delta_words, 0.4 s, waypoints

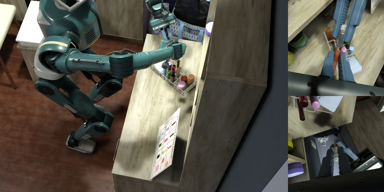R 136 1512 1190, -2 70 72, -98 -15 11, 11. L 133 1543 1232, 35 68 -64, -94 24 -26, 12. Base. Camera 1722, 1 86 52, 100 -1 0

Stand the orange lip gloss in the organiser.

R away 2 tipnear 1 cw 25 tipleft 26 close 11 L right 0 ccw 4 tipright 4 close 12 B500500500
